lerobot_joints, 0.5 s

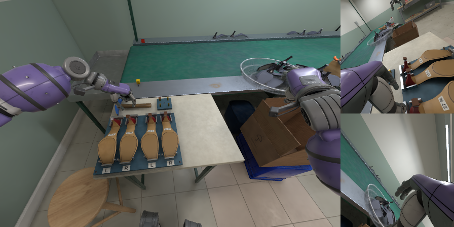R joints 50 43 -8 126 -1 -69 22, 586 -344 253, 55 -44 -71, 81 7 58, 68, tips 15 5 124, 23 88 125, 6 88 125, -10 41 66. L joints 81 66 -51 94 103 -64 -43, 513 272 124, -5 -8 -100, -50 86 -4, 21, tips 15 -22 125, 15 -72 126, 6 -43 74, -10 -40 66. Torso joints 334. Base. Head 10 50. Camera 188 13 510, 63 11 -77, 17 -98 0
{"right_j1.pos": 49.6, "right_j2.pos": 43.3, "right_j3.pos": -7.8, "right_j4.pos": 125.6, "right_j5.pos": -0.5, "right_j6.pos": -69.4, "right_j7.pos": 21.7, "right_grip.pos": 71, "right_thumb_x.pos": 15.0, "right_thumb_y.pos": 5.2, "right_thumb_z.pos": 124.3, "right_index_x.pos": 23.4, "right_index_y.pos": 88.0, "right_index_z.pos": 125.4, "right_middle_x.pos": 6.0, "right_middle_y.pos": 87.9, "right_middle_z.pos": 125.1, "right_ring_x.pos": -10.2, "right_ring_y.pos": 40.6, "right_ring_z.pos": 65.9, "left_j1.pos": 81.3, "left_j2.pos": 65.6, "left_j3.pos": -50.7, "left_j4.pos": 93.9, "left_j5.pos": 103.4, "left_j6.pos": -63.7, "left_j7.pos": -42.6, "left_grip.pos": 22, "left_thumb_x.pos": 14.6, "left_thumb_y.pos": -21.8, "left_thumb_z.pos": 124.5, "left_index_x.pos": 15.0, "left_index_y.pos": -72.0, "left_index_z.pos": 125.5, "left_middle_x.pos": 6.1, "left_middle_y.pos": -43.4, "left_middle_z.pos": 74.1, "left_ring_x.pos": -9.9, "left_ring_y.pos": -40.4, "left_ring_z.pos": 65.7, "t1.pos": 334.3, "forward.pos": 0.0, "left.pos": 0.0, "turn_left.pos": 0.0, "pan.pos": 9.9, "tilt.pos": 50.0}

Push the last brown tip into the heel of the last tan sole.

{"right_j1.pos": 49.6, "right_j2.pos": 43.3, "right_j3.pos": -7.8, "right_j4.pos": 125.7, "right_j5.pos": -0.5, "right_j6.pos": -69.4, "right_j7.pos": 21.7, "right_grip.pos": 71, "right_thumb_x.pos": 15.1, "right_thumb_y.pos": 5.3, "right_thumb_z.pos": 124.3, "right_index_x.pos": 23.3, "right_index_y.pos": 87.9, "right_index_z.pos": 125.4, "right_middle_x.pos": 6.0, "right_middle_y.pos": 88.1, "right_middle_z.pos": 125.2, "right_ring_x.pos": -10.2, "right_ring_y.pos": 40.6, "right_ring_z.pos": 66.1, "left_j1.pos": 82.8, "left_j2.pos": 60.7, "left_j3.pos": -52.3, "left_j4.pos": 93.1, "left_j5.pos": 91.1, "left_j6.pos": -54.4, "left_j7.pos": -16.4, "left_grip.pos": 22, "left_thumb_x.pos": 14.8, "left_thumb_y.pos": -21.6, "left_thumb_z.pos": 124.6, "left_index_x.pos": 15.1, "left_index_y.pos": -71.7, "left_index_z.pos": 125.4, "left_middle_x.pos": 5.9, "left_middle_y.pos": -43.8, "left_middle_z.pos": 73.6, "left_ring_x.pos": -9.9, "left_ring_y.pos": -40.5, "left_ring_z.pos": 65.7, "t1.pos": 334.3, "forward.pos": 0.0, "left.pos": 0.0, "turn_left.pos": 0.0, "pan.pos": 9.9, "tilt.pos": 50.0}
